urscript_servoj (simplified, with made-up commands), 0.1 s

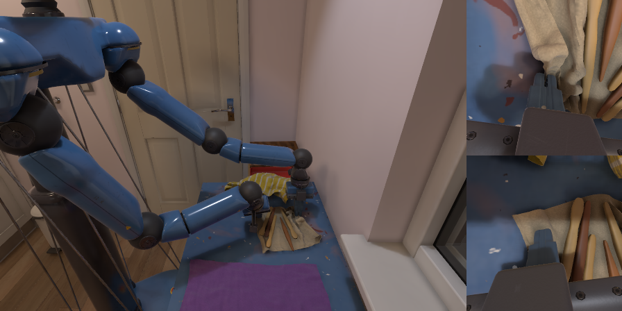R joints -28 17 81 23 -77 -69, 521 113 839, 14 51 -85, 98 5 19, 0. L joints -6 45 41 7 -85 -84, 673 123 840, 0 -12 -99, -100 0 0, 2. Torso joints 690. Base. Camera 493 -612 1504, -7 87 -48, 100 6 -5
right: servoj([-0.4824, 0.3015, 1.4178, 0.4075, -1.3370, -1.2084])
right: rq_move(255)
left: servoj([-0.1098, 0.7828, 0.7128, 0.1232, -1.4787, -1.4716])
left: rq_move(249)
set_torso([0.690])
set_base([0.000, 0.000, 0.0000])

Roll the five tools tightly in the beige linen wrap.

right: servoj([-0.4822, 0.2972, 1.4167, 0.4073, -1.3336, -1.2097])
right: rq_move(252)
left: servoj([-0.1048, 0.7761, 0.7362, 0.1230, -1.4967, -1.4741])
left: rq_move(247)
set_base([0.000, 0.000, -0.0001])
